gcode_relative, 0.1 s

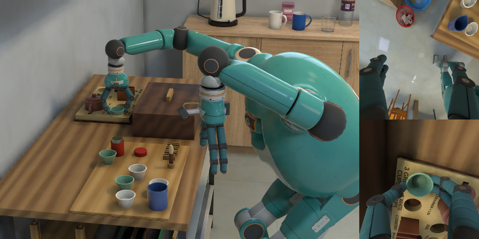R 567 -369 44, 0 0 -100, 100 -5 0, 45, tips 0 -31 145, 12 31 146, -12 31 146. L 424 454 243, 0 0 -100, 0 -100 0, 126, tips 0 75 145, 12 -74 147, -12 -74 147. Base. Camera 763 1675 876, -19 -90 -39, -98 21 0

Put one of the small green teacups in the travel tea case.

T1 G91 G1 X0.2 Y0.4 Z1.0 A0.0 B0.0 C0.0 S31.2
T1 M100 (thumb) 0.0 -4.0 1.0
T1 M100 (index) 0.0 3.0 1.0
T1 M100 (middle) 0.0 4.0 2.0
